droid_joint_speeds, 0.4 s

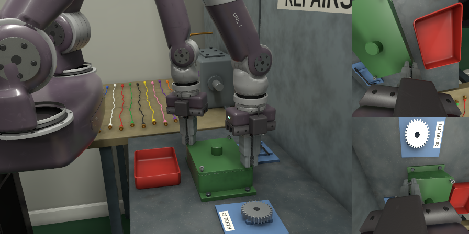R joints -17 38 29 84 -1 30 100, 464 -68 76, -1 -1 -100, -99 -13 1, 9. L joints -20 20 42 104 2 13 -101, 352 80 75, 0 -1 -100, -87 49 -1, 8. Torso joints 788. Base. Camera 239 -708 428, 10 93 -34, 99 -12 -6

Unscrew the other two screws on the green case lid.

[-0.01, -0.02, 0.01, 0.01, -0.02, -0.02, -2.21, 1.00, -0.01, 0.01, -0.02, 0.02, -0.04, -0.01, 2.28, 1.00, 0.000, 0.000, 0.000, 0.000]
